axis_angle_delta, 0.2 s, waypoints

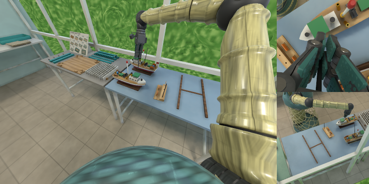R 843 -129 1097, -18 16 -97, 98 13 -16, 5. Base. Camera 131 -14 1408, 70 -12 -71, -16 -99 0

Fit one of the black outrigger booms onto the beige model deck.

position: 4.2 0.9 -2.7; rotation: 0.60 0.80 0.00 4.5; gripper: 0.0
base: 0.0 0.0 0.0
